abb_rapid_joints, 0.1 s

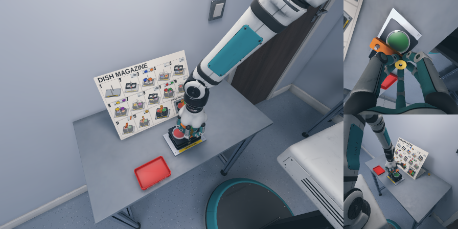R joints -42 39 113 0 28 -128, 417 321 111, 0 0 -100, -98 18 0, 23, tips 0 -19 147, 20 -7 147, 12 16 147, -12 16 147, -20 -6 147. Torso joints 805. Base. Camera 105 537 687, 57 -24 -78, -39 -92 0
MoveAbsJ [-41.7,38.9,113.0,0.3,27.7,-128.0], vmax, fine, tool0;
g_MoveTo 23.5;
Set_thumb [0.0,-19.2,147.4];
Set_index [19.8,-6.6,147.0];
Set_middle [12.3,15.7,147.4];
Set_ring [-11.7,16.3,146.9];
Set_little [-20.2,-6.2,147.3];
Set_torso [805.0];
Set_base [0.0,0.0,0.0];

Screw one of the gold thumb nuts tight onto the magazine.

MoveAbsJ [-41.8,39.1,113.0,0.1,27.6,-102.2], vmax, fine, tool0;
g_MoveTo 7.7;
Set_thumb [0.0,-12.9,142.8];
Set_index [9.3,-3.1,141.5];
Set_middle [4.9,6.7,141.4];
Set_ring [-6.2,8.8,141.9];
Set_little [-8.6,-2.7,141.2];
Set_base [-0.1,-0.1,0.0];
